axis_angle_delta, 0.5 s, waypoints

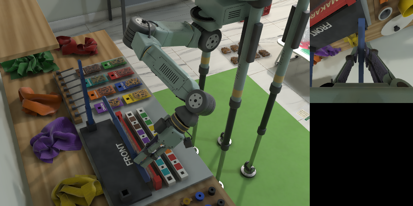R 690 427 946, 72 -6 -69, 30 93 23, 17. Base. Camera 915 1002 1742, -31 -67 -68, -91 42 0

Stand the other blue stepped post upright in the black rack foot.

position: 5.0 1.8 -0.7; rotation: -0.55 -0.61 0.57 27.0; gripper: 0.0
